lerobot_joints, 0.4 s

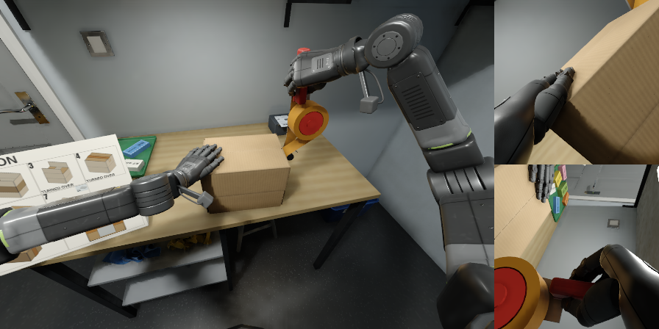R joints 78 55 -35 100 78 -74 -56, 565 -293 375, 75 -19 -63, 25 97 1, 13, tips 19 29 124, 22 59 126, 5 55 123, -12 50 120, -28 59 108. L joints 82 34 -91 112 21 -50 71, 527 -14 136, 38 -24 -89, -75 48 -45, 28, tips 51 -105 75, 27 -144 97, 4 -153 102, -18 -145 98, -40 -123 85. Torso joints 279. Base. Head -15 38. Camera 99 -24 557, 73 -20 -66, -25 -97 1
{"right_j1.pos": 77.8, "right_j2.pos": 54.7, "right_j3.pos": -34.6, "right_j4.pos": 100.2, "right_j5.pos": 78.3, "right_j6.pos": -74.2, "right_j7.pos": -55.6, "right_grip.pos": 14, "right_thumb_x.pos": 18.9, "right_thumb_y.pos": 28.7, "right_thumb_z.pos": 124.2, "right_index_x.pos": 22.1, "right_index_y.pos": 59.2, "right_index_z.pos": 125.6, "right_middle_x.pos": 4.5, "right_middle_y.pos": 55.0, "right_middle_z.pos": 123.5, "right_ring_x.pos": -11.6, "right_ring_y.pos": 50.3, "right_ring_z.pos": 119.8, "right_little_x.pos": -28.4, "right_little_y.pos": 59.0, "right_little_z.pos": 108.4, "left_j1.pos": 82.1, "left_j2.pos": 33.8, "left_j3.pos": -91.1, "left_j4.pos": 112.0, "left_j5.pos": 20.9, "left_j6.pos": -49.8, "left_j7.pos": 70.6, "left_grip.pos": 30, "left_thumb_x.pos": 50.8, "left_thumb_y.pos": -105.1, "left_thumb_z.pos": 74.6, "left_index_x.pos": 27.2, "left_index_y.pos": -143.7, "left_index_z.pos": 97.0, "left_middle_x.pos": 4.1, "left_middle_y.pos": -153.4, "left_middle_z.pos": 102.3, "left_ring_x.pos": -17.7, "left_ring_y.pos": -144.8, "left_ring_z.pos": 97.7, "left_little_x.pos": -39.8, "left_little_y.pos": -122.8, "left_little_z.pos": 85.0, "t1.pos": 278.7, "forward.pos": 0.0, "left.pos": 0.0, "turn_left.pos": 0.0, "pan.pos": -14.6, "tilt.pos": 38.4}

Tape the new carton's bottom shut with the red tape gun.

{"right_j1.pos": 89.4, "right_j2.pos": 42.9, "right_j3.pos": -46.5, "right_j4.pos": 99.7, "right_j5.pos": 65.9, "right_j6.pos": -87.3, "right_j7.pos": -53.5, "right_grip.pos": 0, "right_thumb_x.pos": 27.1, "right_thumb_y.pos": 68.9, "right_thumb_z.pos": 105.2, "right_index_x.pos": 19.6, "right_index_y.pos": 35.6, "right_index_z.pos": 114.5, "right_middle_x.pos": 4.8, "right_middle_y.pos": 50.1, "right_middle_z.pos": 120.9, "right_ring_x.pos": -11.4, "right_ring_y.pos": 48.9, "right_ring_z.pos": 119.2, "right_little_x.pos": -27.4, "right_little_y.pos": 57.1, "right_little_z.pos": 108.4, "left_j1.pos": 82.4, "left_j2.pos": 33.3, "left_j3.pos": -92.2, "left_j4.pos": 111.0, "left_j5.pos": 23.2, "left_j6.pos": -49.6, "left_j7.pos": 69.4, "left_grip.pos": 14, "left_thumb_x.pos": 50.9, "left_thumb_y.pos": -104.3, "left_thumb_z.pos": 76.4, "left_index_x.pos": 27.2, "left_index_y.pos": -142.7, "left_index_z.pos": 98.0, "left_middle_x.pos": 7.2, "left_middle_y.pos": -146.1, "left_middle_z.pos": 109.4, "left_ring_x.pos": -16.5, "left_ring_y.pos": -141.5, "left_ring_z.pos": 101.3, "left_little_x.pos": -39.4, "left_little_y.pos": -122.5, "left_little_z.pos": 85.3, "t1.pos": 278.4, "forward.pos": 0.1, "left.pos": 0.0, "turn_left.pos": 0.0, "pan.pos": -14.6, "tilt.pos": 38.5}
